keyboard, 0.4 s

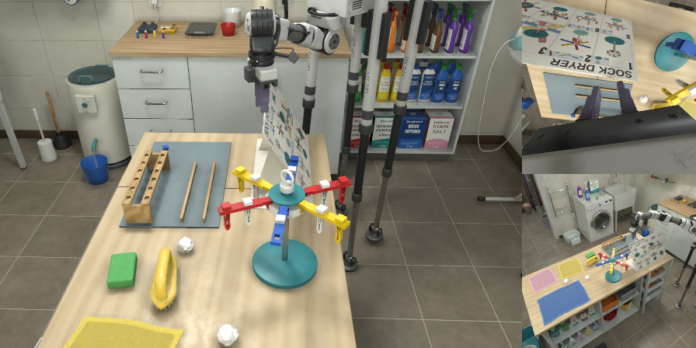R -2 564 1156, 0 100 0, 35 0 -94, 30. Base. Camera 1741, 0 57 82, 100 1 0

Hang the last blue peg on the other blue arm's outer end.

B 25 -21 0.0
